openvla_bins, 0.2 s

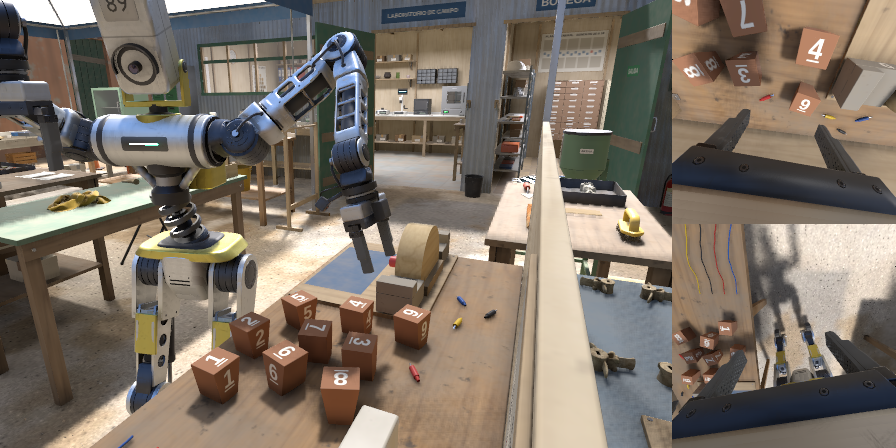R -497 -98 669, 1 96 30, -98 -5 20, 110. L 85 68 839, 27 95 13, 51 -26 82, 91. Base. Camera 507, -1 -96 -30

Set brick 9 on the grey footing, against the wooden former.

128 128 128 128 128 128 255 141 138 136 126 82 111 203 128 128 128
